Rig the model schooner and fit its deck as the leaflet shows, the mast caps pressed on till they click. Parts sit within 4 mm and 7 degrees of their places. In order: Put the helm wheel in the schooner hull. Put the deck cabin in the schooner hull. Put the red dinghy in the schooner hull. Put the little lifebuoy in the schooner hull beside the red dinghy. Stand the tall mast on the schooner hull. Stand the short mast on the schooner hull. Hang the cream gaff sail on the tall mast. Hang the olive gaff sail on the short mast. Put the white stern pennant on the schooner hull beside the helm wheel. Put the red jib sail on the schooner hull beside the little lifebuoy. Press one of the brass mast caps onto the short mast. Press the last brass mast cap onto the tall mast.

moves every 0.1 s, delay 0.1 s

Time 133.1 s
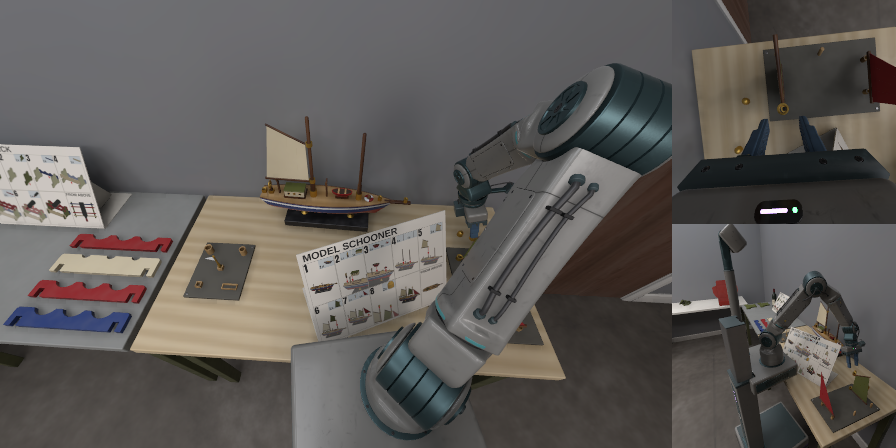C551 R599655367534594499492502400043e569536309 E493551

R507519500
R507518499
R505515499
R504511499
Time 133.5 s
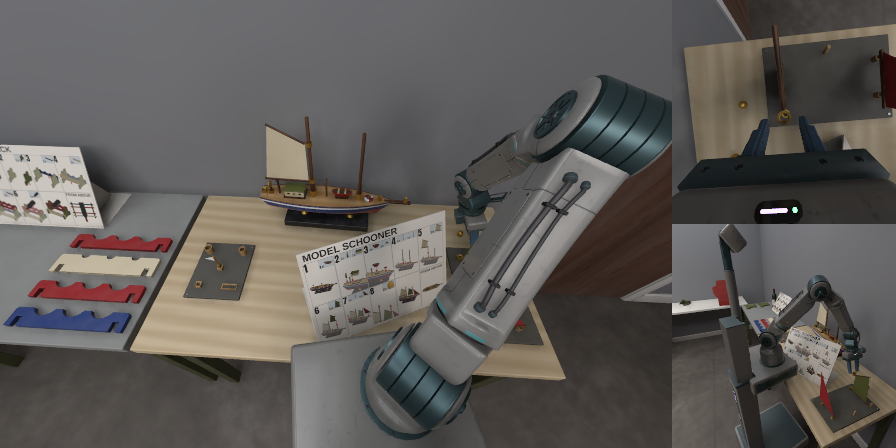C551 R603663367534594499492502400043e572541313 E493551

R502506500
hold
hold
R499500500500500500485
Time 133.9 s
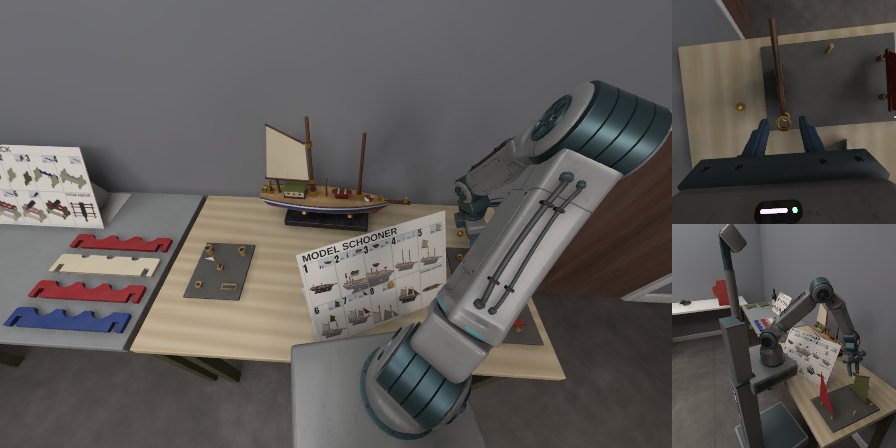C551 R603665367534594500492502400043e572541314 E493551

hold
R500500500
hold
R500499500500500500472
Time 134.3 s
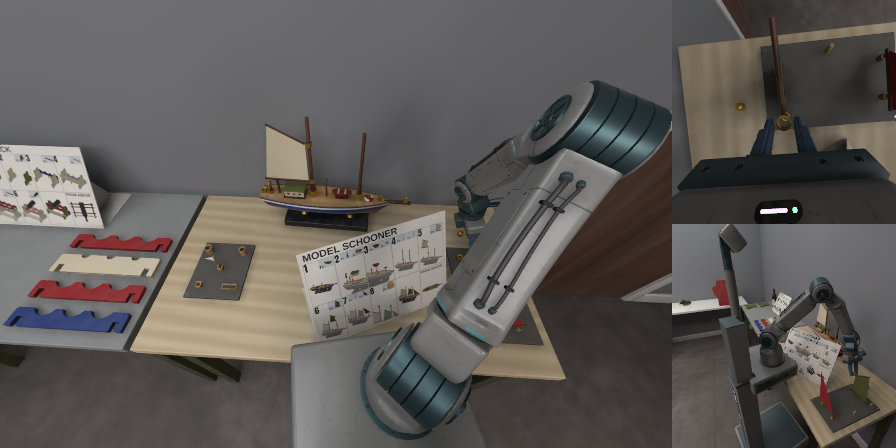C551 R603665367534594500492502400028e572541314 E493551

hold
hold
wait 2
R500495500
R500490500
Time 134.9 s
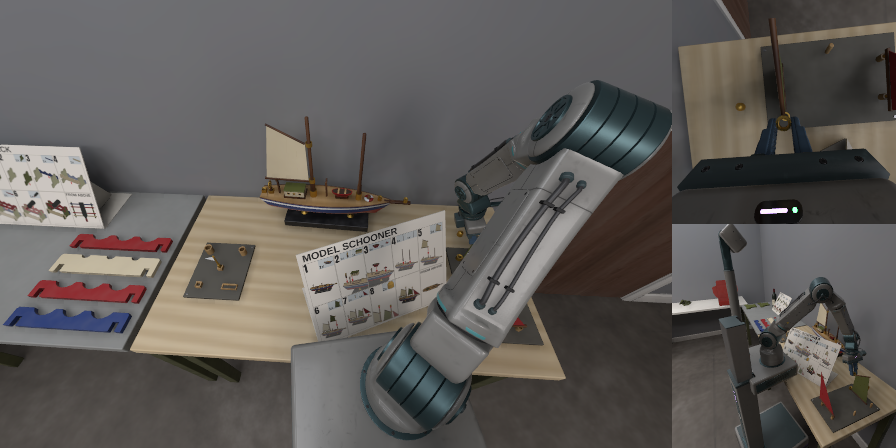C551 R603665367534594500492502400020e572541314 E493551

R500483500
R500478500
R500478500
R500483500
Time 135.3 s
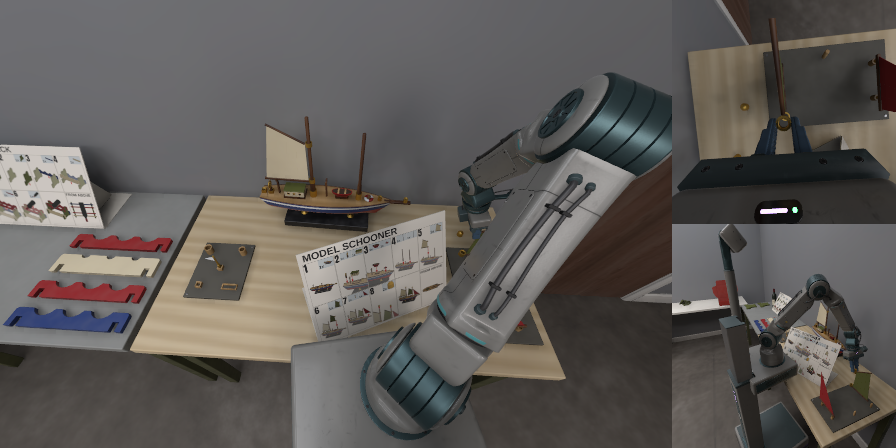C551 R603656367534594500492503400020e570537309 E493551

R500491500
hold
hold
hold
R498494500500503500500e501499497
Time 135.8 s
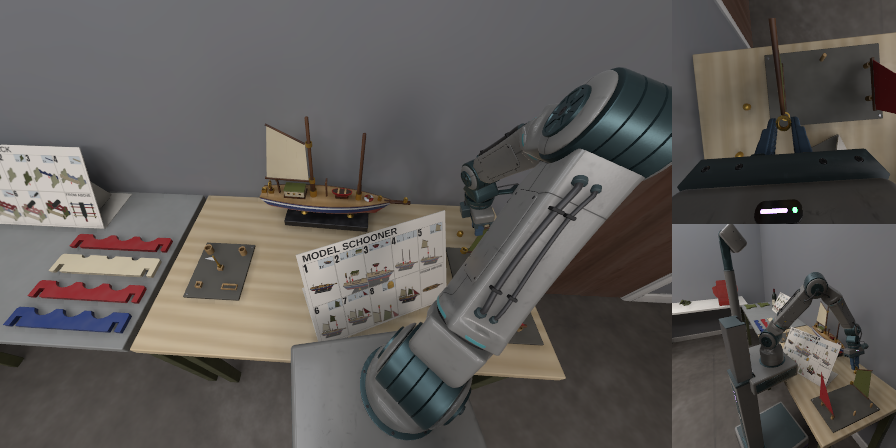C551 R603654367534594500492502400020e570536308 E493551

R496487501500507500500
R493478501500511500500
R490472501500515500500
R488469500500518500500
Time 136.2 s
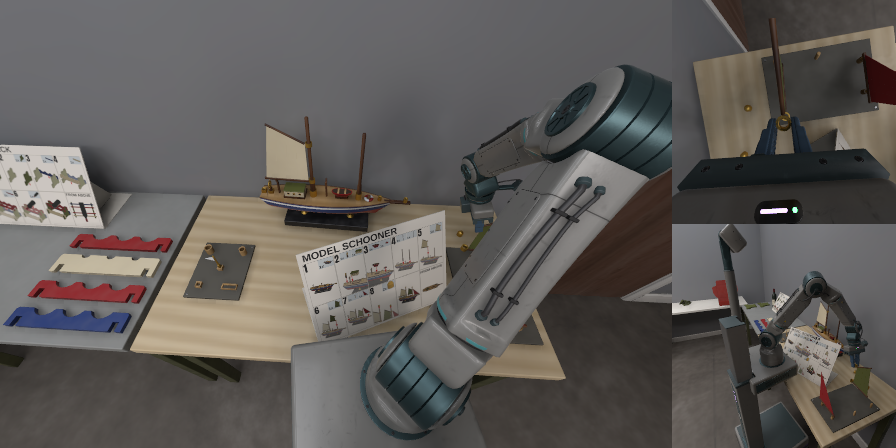C551 R601647367533594495480502402020e567533305 E493551

R488468501500519500500
R489469501499519500500
R489470501499519500500
R489470500500519500500
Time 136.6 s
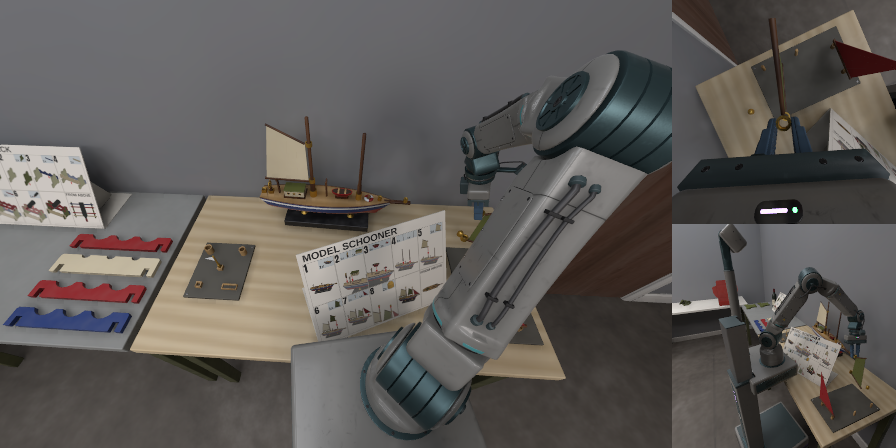C551 R596634368530594486453502412020e562530304 E493551

R489470500500519500500
R489471500500519500500
R490472500500519500500
R490472500500519500500
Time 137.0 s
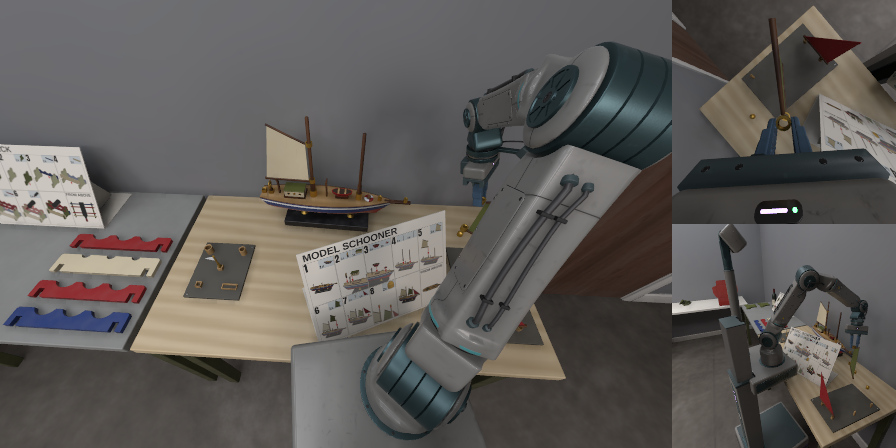C551 R591621368525594478430502428020e558528303 E493551

R489472499500519500500
R489473500499519500500
R489473500499519500500
R490473500500520500500
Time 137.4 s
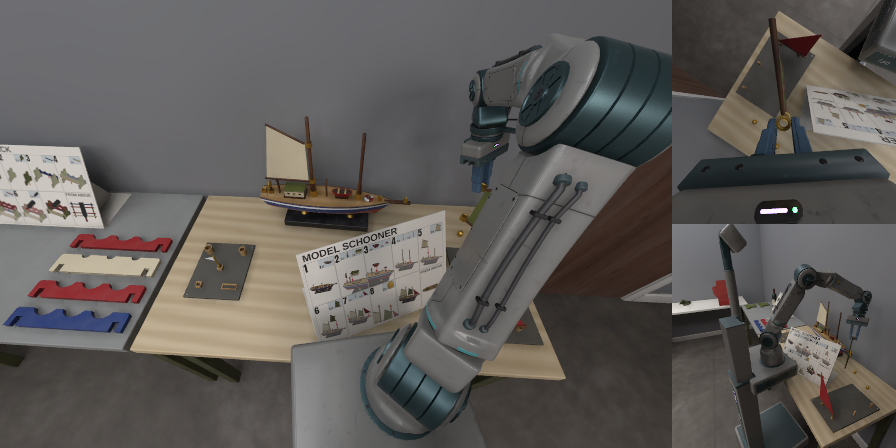C551 R587609368517594472413501451020e555528303 E493551

R490473500500519500500
R489473500500519500500
R490474500500519500500
R490474500500519500500
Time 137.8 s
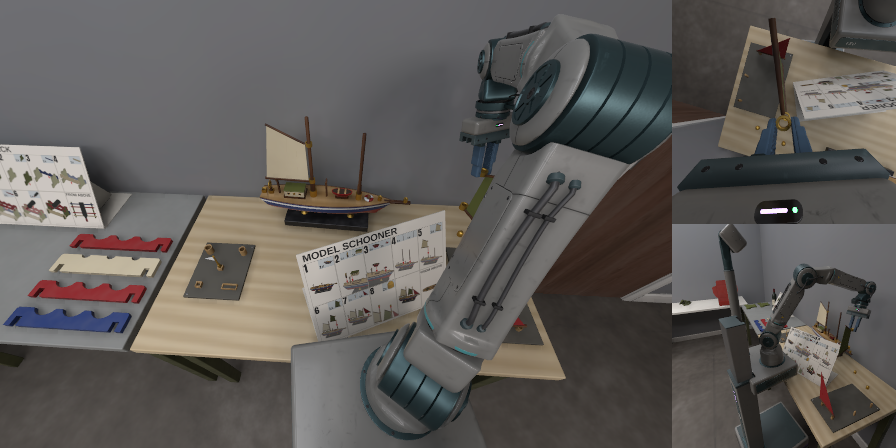C551 R583599368509595469403501474020e554527303 E493551

R489474500499519500500e501500500
R488475501499519500500
R488475501500519500500
R486476502500519500500
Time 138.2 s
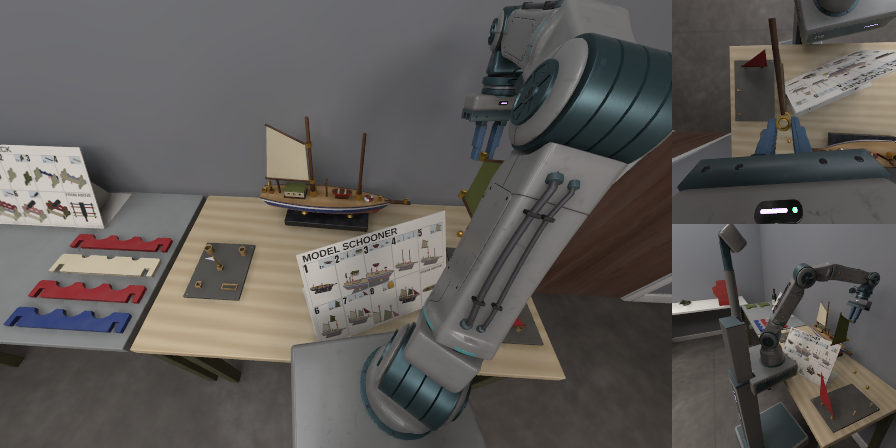C551 R577587368498594467400501506020e553527303 E493551

R484476503500519500500
R483477504500519501500
R481478504500519501500
R479480504500519500500
